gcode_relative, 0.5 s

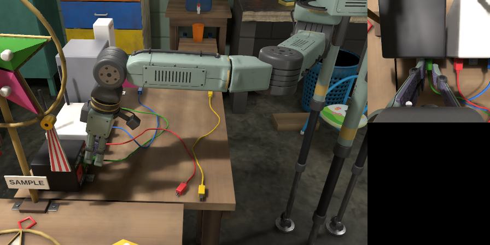R 821 372 856, 28 0 -96, 0 -100 0, 14. Base. Camera 578 1016 1387, 3 -83 -55, -100 -4 0

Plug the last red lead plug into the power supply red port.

G91 G1 X-1.7 Y0.3 Z0.0 A-0.1 B0.2 C0.1 S29.2
